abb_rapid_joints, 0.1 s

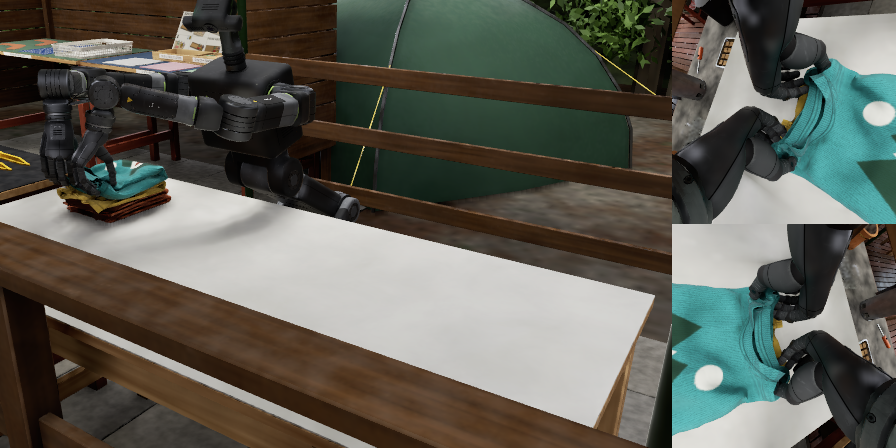R joints 114 12 -87 54 94 -84 -1, 647 -58 96, -26 -26 -93, 68 63 -37, 25, tips 15 27 124, 21 67 125, 4 67 125, -12 68 122, -28 70 109. L joints 109 12 -75 55 83 -90 6, 649 62 95, -30 22 -93, -74 55 37, 26, tips 15 -27 124, 21 -67 125, 4 -67 125, -13 -68 122, -28 -70 109. Torso joints 129. Base. Camera 1640 1359 600, -78 -51 -36, -55 84 1
T_ROB_R: MoveAbsJ [114.3,12.0,-87.2,54.1,94.4,-84.1,-0.6], vmax, fine, tool0;
T_ROB_R: g_MoveTo 25.5;
T_ROB_R: Set_thumb [14.7,26.7,124.4];
T_ROB_R: Set_index [21.2,67.3,125.3];
T_ROB_R: Set_middle [4.1,67.1,124.9];
T_ROB_R: Set_ring [-12.5,67.7,121.7];
T_ROB_R: Set_little [-27.8,69.9,109.4];
T_ROB_L: MoveAbsJ [108.8,11.9,-75.2,54.5,82.7,-90.0,5.5], vmax, fine, tool0;
T_ROB_L: g_MoveTo 25.5;
T_ROB_L: Set_thumb [14.9,-26.7,124.3];
T_ROB_L: Set_index [21.1,-67.2,125.3];
T_ROB_L: Set_middle [3.9,-67.3,125.2];
T_ROB_L: Set_ring [-12.6,-68.0,121.7];
T_ROB_L: Set_little [-27.9,-70.0,109.5];
Set_torso [129.1];
Set_base [0.0,0.0,0.0];

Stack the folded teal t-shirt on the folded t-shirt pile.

T_ROB_R: MoveAbsJ [114.2,10.7,-86.9,50.4,94.4,-84.1,-3.0], vmax, fine, tool0;
T_ROB_R: g_MoveTo 26.3;
T_ROB_R: Set_thumb [14.8,26.4,124.5];
T_ROB_R: Set_middle [4.1,67.2,124.9];
T_ROB_R: Set_ring [-12.4,67.8,121.7];
T_ROB_R: Set_little [-27.7,70.1,109.4];
T_ROB_L: MoveAbsJ [109.0,11.0,-75.1,51.8,82.4,-89.6,4.0], vmax, fine, tool0;
T_ROB_L: g_MoveTo 25.9;
T_ROB_L: Set_thumb [15.1,-25.9,124.3];
T_ROB_L: Set_middle [3.9,-67.7,125.2];
T_ROB_L: Set_ring [-12.6,-68.2,121.7];
T_ROB_L: Set_little [-27.8,-70.2,109.5];
Set_base [0.0,0.2,0.0];
